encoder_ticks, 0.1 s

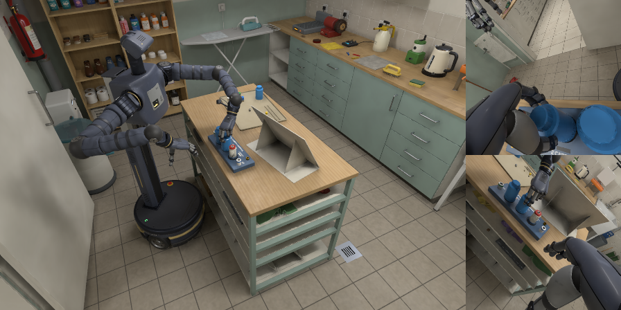R joints 126 89 -116 111 115 -68 -36, 432 -363 1093, 0 0 -100, 56 83 0, 96, tips 15 -12 123, 21 106 124, 4 106 125, -13 107 122, -28 104 102. L joints 82 26 -91 84 114 -60 -55, 517 3 966, 0 -1 -100, 22 97 -1, 49, tips 15 -15 124, 24 -79 125, 5 -78 125, -10 -42 56, -22 -42 51. Torso joints 732. Base. Camera 994 -1260 1930, -26 73 -63, 96 29 -5
3479,3063,727,3314,3355,1276,1638,96,15,-12,123,21,106,124,4,106,125,-13,107,122,-28,104,102,2985,2348,1009,3000,3342,1369,1422,49,15,-15,124,24,-79,125,5,-78,125,-10,-42,56,-22,-42,51,732,0,0,2048

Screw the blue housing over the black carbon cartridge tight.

3483,3062,731,3313,3357,1269,1641,96,15,-12,123,21,106,124,4,106,125,-13,107,122,-28,104,102,2982,2256,1030,2847,3423,1161,1116,34,18,-52,114,22,-58,122,6,-58,119,-10,-43,56,-22,-42,51,729,0,0,2048
